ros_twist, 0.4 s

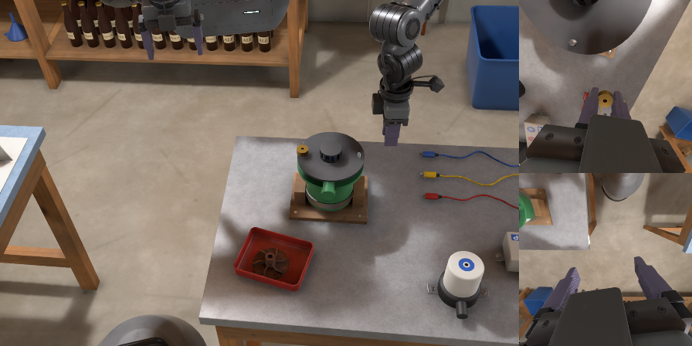R 299 -112 1158, 0 0 -100, 0 -100 0, 94. L 427 341 962, 0 0 -100, -100 10 0, 25. Base. Camera 1409 34 1973, -67 1 -74, 8 100 -6

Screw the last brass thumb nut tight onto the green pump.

right_twist: {linear: {x: 0.000, y: 0.000, z: 0.000}, angular: {x: 0.00, y: 0.00, z: 0.00}}
right_gripper: {position: 0.094}
left_twist: {linear: {x: 0.053, y: -0.087, z: 0.071}, angular: {x: 0.01, y: 0.01, z: 2.15}}
left_gripper: {position: 0.000}
cmd_vel: {linear: {x: 0.000, y: 0.000}, angular: {z: 0.000}}
